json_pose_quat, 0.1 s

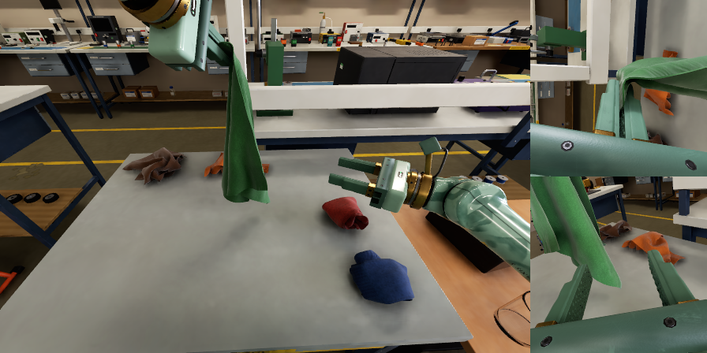R 533 -183 1000, 57 82 -9, 82 -57 0, 60. L 583 45 1210, 75 -35 -57, -54 17 -82, 2. Base. Head -3 40. Camera 199 -4 1272, 76 -4 -64, -5 -100 0
{"right": {"position": [0.533, -0.183, 1.000], "rotation": [0.314, -0.654, -0.342, -0.597], "gripper": 0.060}, "left": {"position": [0.583, 0.045, 1.210], "rotation": [0.234, -0.504, 0.727, -0.403], "gripper": 0.002}, "base": [0.000, 0.000, 0.000], "head": [-0.050, 0.700]}

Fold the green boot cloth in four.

{"left": {"gripper": 0.000}, "base": [0.000, 0.000, 0.001]}
